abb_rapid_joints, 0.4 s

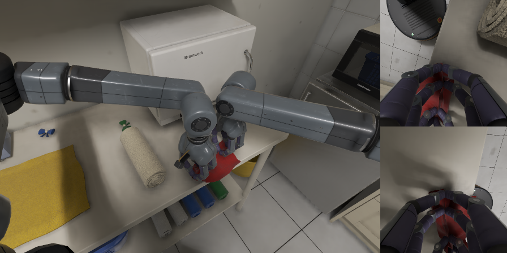R joints 81 29 -95 103 82 -82 -156, 588 5 19, -3 2 -100, -64 -76 0, 0, tips 22 -3 176, 22 9 176, -22 11 176, -22 -7 177. L joints 92 48 -107 113 -96 74 131, 470 82 21, 3 -1 -100, 43 90 0, 0, tips 22 4 176, 22 -10 177, -22 -9 177, -22 10 176. Torso joints 668. Head 14 47. Camera 127 20 609, 66 17 -73, 25 -97 0
T_ROB_R: MoveAbsJ [80.7,29.5,-94.5,103.1,81.8,-82.2,-155.5], vmax, fine, tool0;
T_ROB_R: g_MoveTo 0.0;
T_ROB_R: Set_thumb [22.0,-3.3,176.0];
T_ROB_R: Set_index [22.1,9.0,176.2];
T_ROB_R: Set_middle [-22.1,10.8,176.5];
T_ROB_R: Set_ring [-22.1,-7.3,176.5];
T_ROB_L: MoveAbsJ [92.0,47.7,-106.8,113.4,-96.3,74.1,131.0], vmax, fine, tool0;
T_ROB_L: g_MoveTo 0.0;
T_ROB_L: Set_thumb [21.8,4.0,175.6];
T_ROB_L: Set_index [22.1,-10.4,176.7];
T_ROB_L: Set_middle [-22.1,-9.3,176.6];
T_ROB_L: Set_ring [-22.1,9.5,176.4];
Set_torso [667.8];
Set_head [14.3,47.1];

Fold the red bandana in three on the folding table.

T_ROB_R: MoveAbsJ [80.7,29.6,-94.6,103.2,81.7,-82.2,-155.5], vmax, fine, tool0;
T_ROB_R: g_MoveTo 22.2;
T_ROB_R: Set_thumb [22.0,-19.6,175.0];
T_ROB_R: Set_index [22.1,24.5,175.7];
T_ROB_R: Set_middle [-22.1,24.6,176.2];
T_ROB_R: Set_ring [-22.1,-24.8,176.2];
T_ROB_L: MoveAbsJ [91.8,48.7,-106.9,113.6,-96.0,73.9,123.5], vmax, fine, tool0;
T_ROB_L: g_MoveTo 24.8;
T_ROB_L: Set_thumb [22.6,24.5,176.4];
T_ROB_L: Set_index [22.1,-24.3,176.5];
T_ROB_L: Set_middle [-22.1,-24.5,176.2];
T_ROB_L: Set_ring [-22.1,24.5,176.0];
